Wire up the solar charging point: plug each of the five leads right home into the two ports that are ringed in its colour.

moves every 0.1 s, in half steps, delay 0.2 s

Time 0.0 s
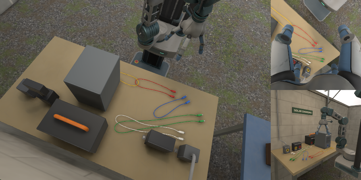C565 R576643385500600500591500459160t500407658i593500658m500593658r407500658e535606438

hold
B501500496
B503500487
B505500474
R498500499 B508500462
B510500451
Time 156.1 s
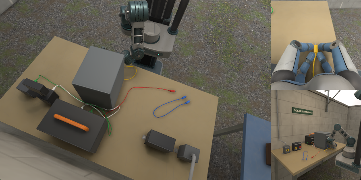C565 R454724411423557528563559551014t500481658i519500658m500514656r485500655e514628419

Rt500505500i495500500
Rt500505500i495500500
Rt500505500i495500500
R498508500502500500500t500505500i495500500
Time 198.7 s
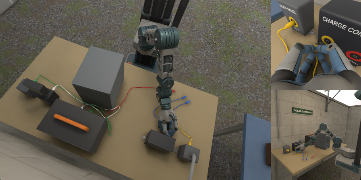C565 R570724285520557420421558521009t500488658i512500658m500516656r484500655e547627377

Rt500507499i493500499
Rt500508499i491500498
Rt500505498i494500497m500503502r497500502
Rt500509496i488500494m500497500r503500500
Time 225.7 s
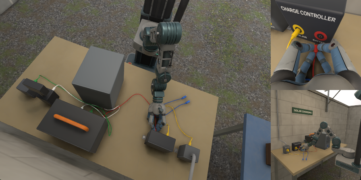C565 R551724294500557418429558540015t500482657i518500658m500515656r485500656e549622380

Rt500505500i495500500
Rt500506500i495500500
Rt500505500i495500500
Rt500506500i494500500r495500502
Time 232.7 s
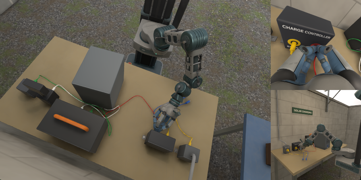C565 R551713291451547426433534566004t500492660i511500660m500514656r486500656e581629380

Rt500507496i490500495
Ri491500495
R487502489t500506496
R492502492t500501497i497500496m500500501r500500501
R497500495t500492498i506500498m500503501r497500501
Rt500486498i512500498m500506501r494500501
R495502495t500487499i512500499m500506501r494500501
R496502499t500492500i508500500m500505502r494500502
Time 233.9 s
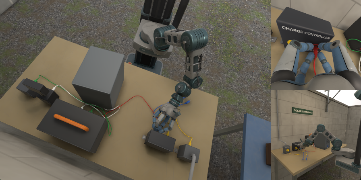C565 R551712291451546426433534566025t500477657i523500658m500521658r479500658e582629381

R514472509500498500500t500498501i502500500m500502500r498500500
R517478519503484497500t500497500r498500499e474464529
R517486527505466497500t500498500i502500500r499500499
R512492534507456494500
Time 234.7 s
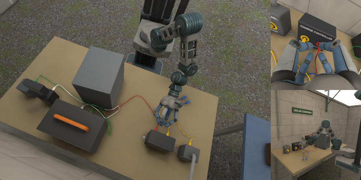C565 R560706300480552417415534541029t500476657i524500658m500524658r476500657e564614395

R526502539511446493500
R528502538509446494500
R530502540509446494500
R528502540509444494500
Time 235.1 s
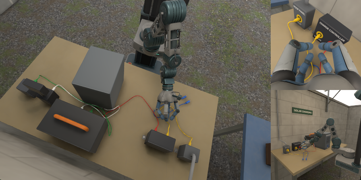C565 R567706309519558421407536504029t500476657i524500658m500524658r476500657e545610402

R528502540510444491500
R530504540510446491500
R532506539508446492500
R532506539508444492500
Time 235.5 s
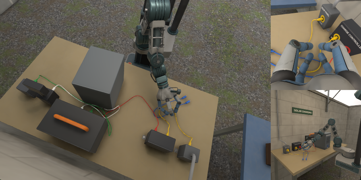C565 R573707317546561436412540475029t500476657i524500658m500524658r476500657e530612401

R530506540508444492500
R532508539509446494500
R534510539509446494500
R532510538509446494500
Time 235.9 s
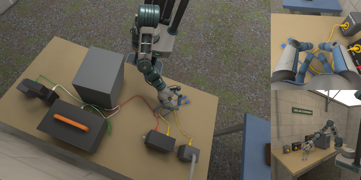C565 R581708327569562462429546446029t500476657i524500658m500524658r476500657e523617393

R531510536509446494500
R533514535509446494500
R534516531509448494500
R529514526507454496500
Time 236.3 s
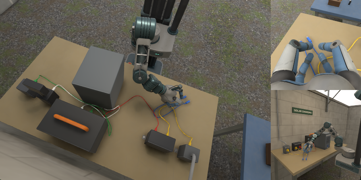C565 R588710336580560496457552426029t500476657i524500658m500524658r476500657e523627381

R523512519505464497500
R518510514503474497500
R513508509504482499500
R505504505502490500500
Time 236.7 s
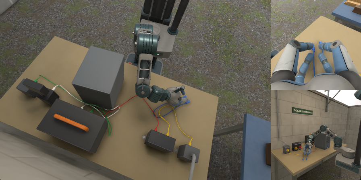C565 R594714342578557526485557419029t500476657i524500658m500524658r476500657e527638371

hold
hold
hold
R509508502
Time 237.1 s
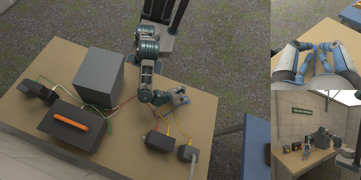C565 R595714343577557530489558419029t500476657i524500658m500524658r476500657e528640369

R515516504
R520522507500500502500
R520526507
R516524506
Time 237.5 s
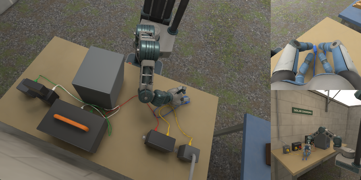C565 R597716343577557530488558419029t500476657i524500658m500524658r476500657e530641369

R509520504
R504518501
R502518500
R500516500
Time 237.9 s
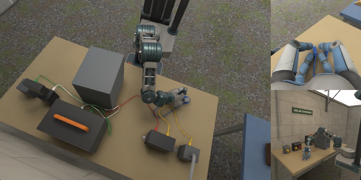C565 R600721344576557530488558419029t500476657i524500658m500524658r476500657e532643368

R500516500m500502500
R500514500t500505500i495500500m500497501r502500501
hold
Rt500505500i495500500
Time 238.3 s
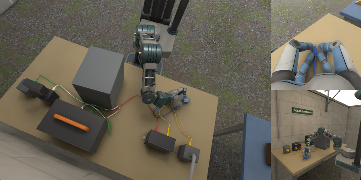C565 R600723344577557530488557419024t500476657i524500658m500519656r481500655e532644367

Rt500505500i495500500m500505502r494500503
Rt500505500i495500500r494500502
Rt500505500i495500500
Rt500505500i494500500
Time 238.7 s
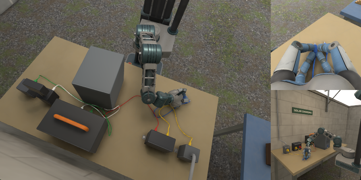C565 R600724344576557530488557419014t500482657i517500658m500515656r484500655e532644367

Rt500505500i494500500m500505502
Rt500505500i494500500
Rt500505500i494500500
Rt500506500i493500499
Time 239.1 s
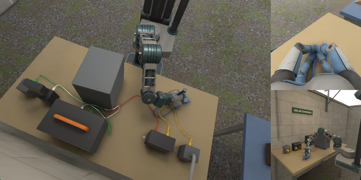C565 R600724344576557530488557419008t500488658i512500658m500516655r484500655e532644367

Rt500507499i492500499
Rt500508498i491500498
Rt500506497i491500496m500501501r498500502
Rt500510495i486500492m500495499r503500500
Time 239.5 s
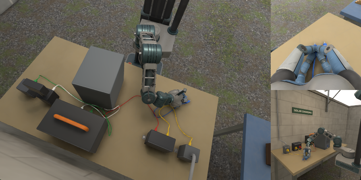C565 R600724344576557529488557419006t500490660i510500661m500516655r484500655e532644367

Ri485500491m500495498r504500499
Rt500511495i485500492m500495498
Rt500511494i484500491m500494497r504500498
Rt500510495i486500493m500496499r502500500
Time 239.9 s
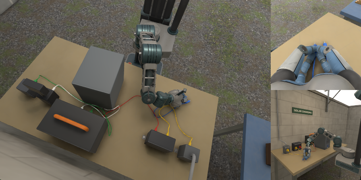C565 R600724344576558529488557419004t500491660i510500660m500514655r485500655e532644367

R502504501
R502498501
R502490501m500496498r503500499
R500484502i485500492m500495497
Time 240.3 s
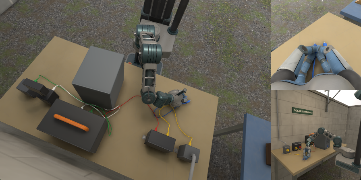C565 R600724344576558530488558419004t500491660i510500660m500514656r485500655e532644367

R498478500t500511495r504500498
R500472500t500511494i483500491m500494497r505500497
R500466500t500512493i482500490m500493496r507500496
R500462500t500513493i481500489m500491496r508500496
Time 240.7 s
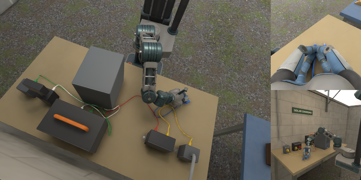C565 R600718345576558530488558419003t500491660i510500660m500514655r485500655e532641369

R500468500
R500486500i481500489
hold
hold
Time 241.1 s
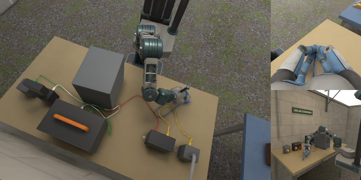C565 R600713345576558530488558419002t500491659i510500660m500513655r485500655e532638370

hold
hold
B492500493
B477500480
R499496504500500500500 B462501466
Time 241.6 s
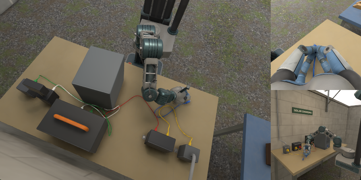C565 R600713344576557530488558419002t500491659i510500660m500513655r485500655e532638371

B455502459
B455502459
B462501468
B475501481
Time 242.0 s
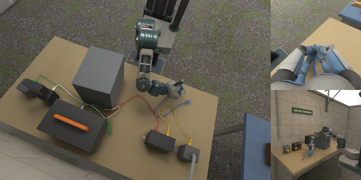C565 R591713356579557522479558421002t500491659i510500660m500513655r485500655e525638392

hold
hold
hold
hold
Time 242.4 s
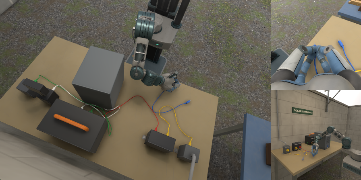C565 R587713363580557518475558422002t500491659i510500660m500513655r485500655e524638399

hold
hold
hold
hold
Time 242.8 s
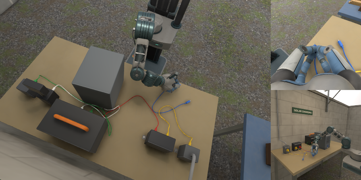C565 R587713363580557518476558422002t500491659i510500660m500513655r485500655e524638399

R493494512501510504500
R484488527502524510500
R472482538503534514500
R464484538504538516500
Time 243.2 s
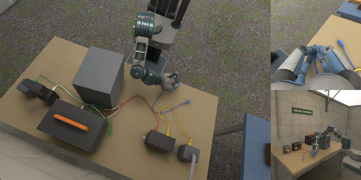C565 R586712365579560512467558425002t500491659i510500660m500513655r485500655e523632404

R453488528503540514500
R445492518502542510500
R435496505504542507500
R427500495505544503500
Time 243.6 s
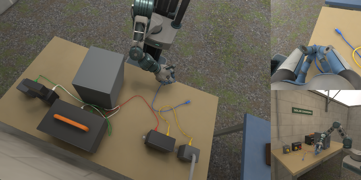C565 R576710370574567489442555440002t500491659i510500660m500513655r485500655e519618422

R419504495506544499500
R414506502507542494500
R412508511509540487500
R410508520510538483500
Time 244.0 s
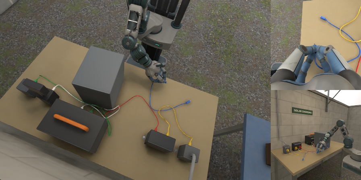C565 R559710370567567469426558465002t500491659i510500660m500513655r485500655e513614432

R410506526510538483500
R411504532508540484500
R414502537507540486500
R417502541505542486500
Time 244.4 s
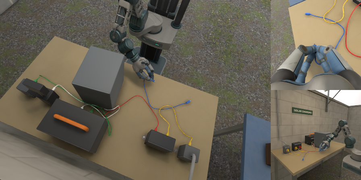C565 R539712375564562454428569491002t500491659i510500660m500513655r485500655e501615439

R420502542503542489500e457500568
R422502544502542491500e463502575
R425500545500542492500e472500573
R430500542498544492500e479498567
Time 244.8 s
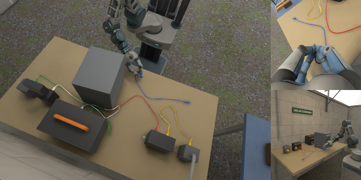C565 R519712385550557435436575518002t500491659i510500660m500513655r485500655e492614453

R432500541499544494500e487498567
R432500541497544495500e492502568
R433502539495542497500e497504564
R433502537495542497500e504504559
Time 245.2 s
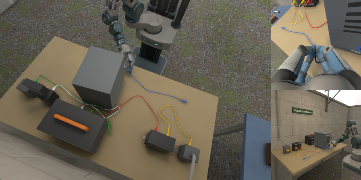C565 R505712392531554422447578534002t500491659i510500660m500513655r485500655e488615468

R434500535495544497500e510504551
R438502534495544497500e514502542
R444502530495540497500e511502530
R451504526496534499500e514504525
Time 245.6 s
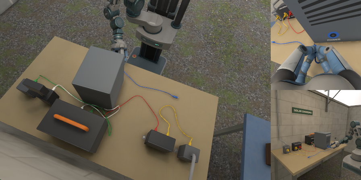C565 R490712399506551414462581545002t500491659i510500660m500513655r485500655e490615479

R463504519498526499500e514500515
R474500512498518500500e513498509
R487500505500510500500
hold
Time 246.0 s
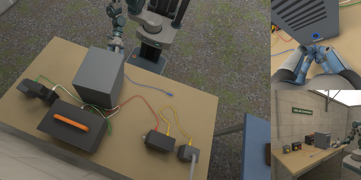C565 R481712404488548413473583550002t500491659i510500660m500513655r485500655e493616483

R500500500
hold
hold
R497502480
R494504460498500500500e503510479
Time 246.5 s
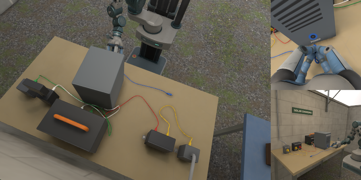C565 R480712404487549414474582550002t500491659i510500660m500513655r485500655e493615483

R492506459
R495502472500500502500
R498500484
hold
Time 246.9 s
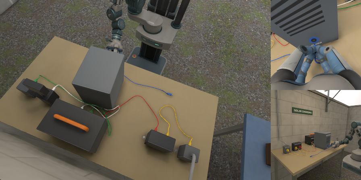C565 R479713397487548413474583550002t500491659i510500660m500513655r485500655e493617478

hold
hold
hold
R500500500
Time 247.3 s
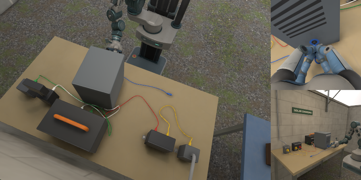C565 R479713396487548413473582550002t500491659i510500660m500513655r485500655e494617478

hold
R500500498498500500500
R499500496e502510508
R497502497498500500500
R499500496498500500500
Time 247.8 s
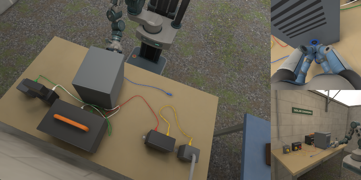C565 R479713395487548413473583549002t500491659i510500660m500513655r485500655e494617478

R499500494
R499500494
R499500494
R498500492
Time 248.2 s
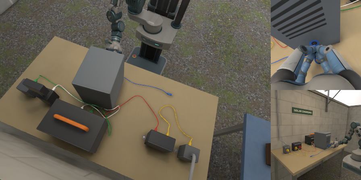C565 R479713394487547413473583549002t500491659i510500660m500513655r485500655e494618478

hold
hold
hold
R498498492498500499500t500514492i479500488m500490495r509500495
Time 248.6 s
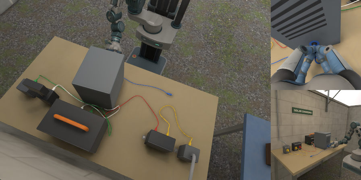C565 R479713394487547413473583549002t500491659i510500660m500513655r485500655e494618477

R499496486t500516491i477500486m500489493r511500494
R496496483i476500486m500488493r512500494
R495498481
R493498479t500513494i481500490m500493497r507500497
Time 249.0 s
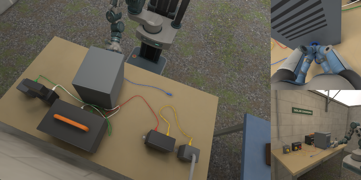C565 R479713393488547413474583548002t500492659i509500660m500512655r485500655e493618476

R494496477t500513493i480500489m500492496r508500496
R494496477t500514493i479500488m500491496r509500496
Rt500513493i481500489m500492496r508500497
Ri479500488r509500496
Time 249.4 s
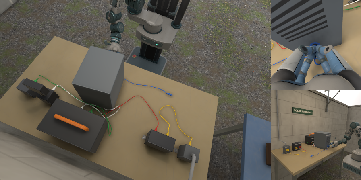C565 R478713391488547413474583549002t500492660i510500660m500513655r485500655e493618475

Rt500514492i478500487m500490495r510500495
hold
R498498490t500508494i486500491m500494497r507500498
R499498494t500497497i500500495m500502500r500500501
Rt500488498i510500497m500507502r495500502
R499500494i510500498m500508502r494500502
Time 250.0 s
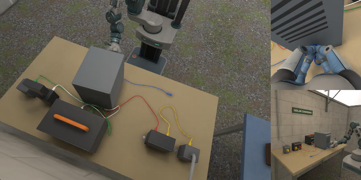C565 R478713391488547413474583548003t500491659i510500660m500513655r485500655e493618475

R499500496498500500500m500508503r494500503
R500500500m500506502r494500502
R499492504r496500502
R496484507m500500501
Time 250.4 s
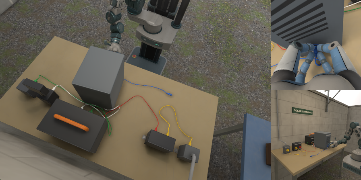C565 R478713391488546412473584547023t500480657i520500657m500521658r479500657e493619475

R493476512m500498500r501500500
R497472515500498500500t500496500i504500500m500501499r498500499
R528468512499488504500m500502499r499500499e524486541
R563466503500476508500e535488541
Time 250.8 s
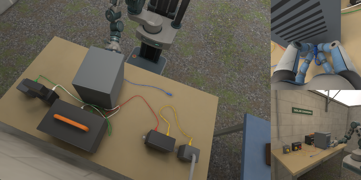C565 R477709393488546412473584547023t500479657i520500657m500522658r478500658e495616480

R589470495500468510500e533488525
R598478487498464511500e522490507
R601492473498462511500e512500481
R600506461498462511500e507506461
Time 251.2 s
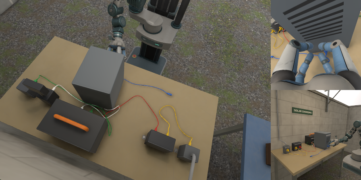C565 R494702392504545411458581539029t500476657i524500657m500524657r476500657e501613486

R598514454500460510500
R598516456500460510500
R596514456498460511500
R598512454498458509500
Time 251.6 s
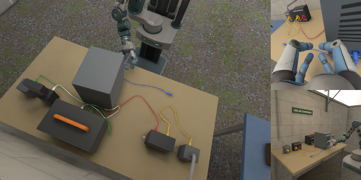C565 R514704385523546414443578527029t500476657i524500657m500524657r476500657e502616476

R595512452497458511500
R595510452497458511500e511524436
R595510452497456513500e516526438
R595510452497454515500
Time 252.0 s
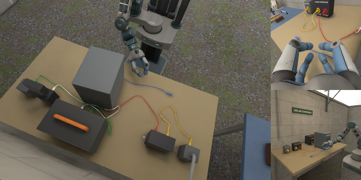C565 R536707375544547424432573506029t500476657i524500657m500524657r476500657e504620462

R595514450496454515500
R592518447495456514500
R579518452497462511500
R561518463498470511500
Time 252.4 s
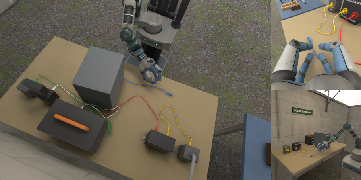C565 R557710364562552441427565479029t500476657i524500657m500524657r476500657e508626445

R543516473498478509500
R530512480499484504500
R514506490499492502500
R503502497
